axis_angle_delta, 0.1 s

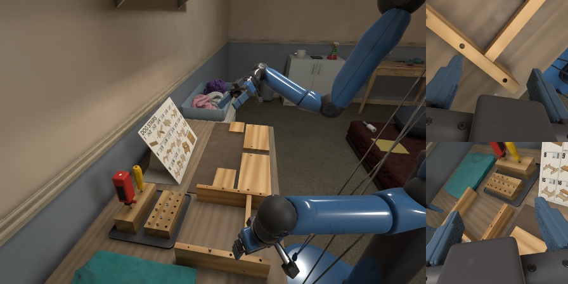R 563 -217 353, 53 73 -44, 67 -68 -32, 94. L 425 238 125, 13 -29 -95, -86 -51 3, 86. Base. Camera 461 609 681, 17 -84 -52, -98 -19 0

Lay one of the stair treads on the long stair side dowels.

right position: -0.1 -1.7 -3.7; rotation: -0.99 -0.04 0.11 8.9
left position: 1.0 -5.2 -0.4; rotation: 0.22 0.31 -0.92 7.0; gripper: 9.4
base: 0.0 0.0 0.0
